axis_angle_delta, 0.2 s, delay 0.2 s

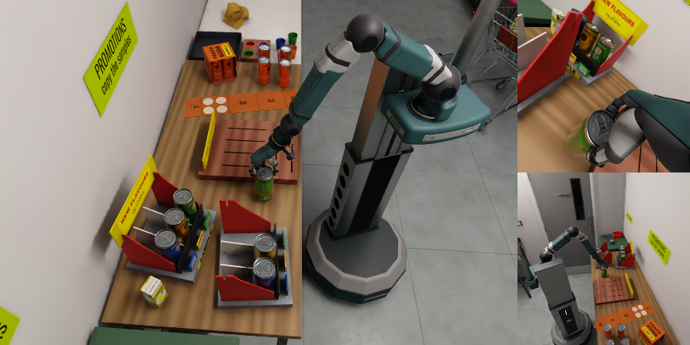R 4 -546 1035, 14 9 -99, -30 -95 -13, 42, tips 11 9 124, 17 86 126, 6 45 63. Base. Camera 815 -788 2110, -60 16 -78, 27 96 -1

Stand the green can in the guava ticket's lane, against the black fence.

position: -0.2 0.3 -0.7; rotation: -0.21 -0.47 -0.86 22.5; gripper: 2.7; thumb: 0.5 1.8 -0.1; index: 0.0 -1.6 0.0; middle: 0.0 0.0 0.0
base: 0.0 0.0 0.0
